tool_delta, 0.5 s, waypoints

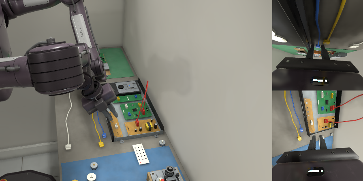R -37 659 739, 48 86 14, 83 -50 24, 12. L -161 758 1088, -19 72 67, -96 0 -27, 23. Base. Camera 774, 4 59 81, 100 -7 0

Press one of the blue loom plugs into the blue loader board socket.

R500500500 L495500497500501500477
